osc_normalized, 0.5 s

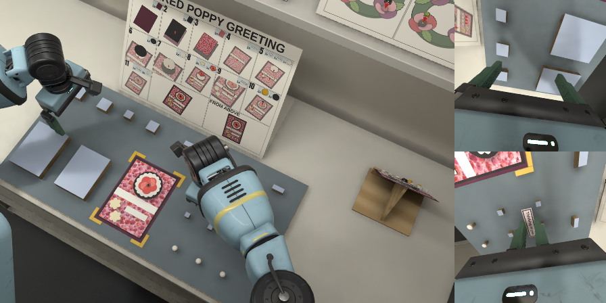R 525 -149 50, 0 -1 -100, 100 0 0, 17. L 543 221 101, 0 0 -100, -100 0 0, 110. Base. Camera 211 -362 1107, 37 20 -91, 48 -88 0

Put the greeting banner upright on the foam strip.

[-0.404, 0.510, 0.002, 0.000, 0.000, 0.000, 0.73, 0.000, 0.000, 0.000, 0.000, 0.000, 0.000, -1.00, 0.000, 0.000, 0.000]
